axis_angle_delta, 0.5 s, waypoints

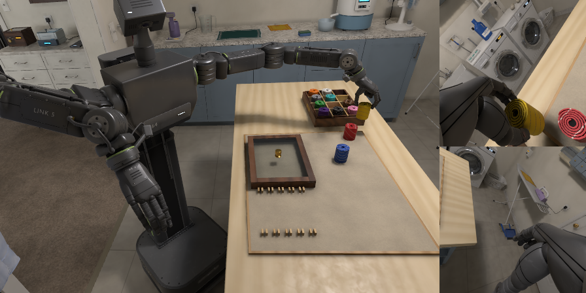R 503 -265 270, 0 0 -100, 100 0 0, 81, tips 13 -10 103, 18 89 104, 3 90 105, -11 90 102, -24 88 86. L 497 693 144, 0 1 -100, -91 -41 0, 44, tips 13 -11 104, 20 -68 105, 5 -67 105, -9 -35 47, -18 -35 43. Base. Camera 922 -401 723, -64 50 -59, 65 76 -7

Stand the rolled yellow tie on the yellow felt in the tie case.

right position: 0.1 -0.2 -0.1
left position: 0.1 -0.2 0.1; gripper: 2.9; thumb: 0.1 -1.3 -0.2; index: -0.1 0.6 -0.1; middle: 0.0 0.6 -0.2; ring: 0.0 0.0 0.0; little: 0.0 0.0 0.0
base: -2.5 2.5 0.0
